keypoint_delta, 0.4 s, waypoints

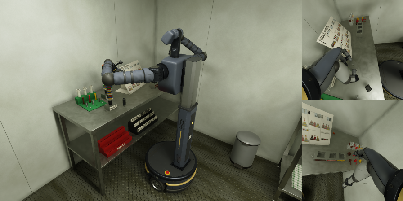R 232 431 1900, 0 100 0, -38 0 93, 96, tips 15 -12 123, 21 106 124, 4 106 125, -13 107 122, -28 104 102. L -240 580 1530, 37 93 -8, -22 0 -97, 18, tips 17 -24 107, 17 -69 108, 6 -45 62, -10 -43 56, -22 -42 51. Base. Camera 1613, 1 46 89, 100 -2 0

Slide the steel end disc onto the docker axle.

R500500500t500500500 L420446439499500504497500473t501485494i502514493m500500500r500500500l501500500 B500500500
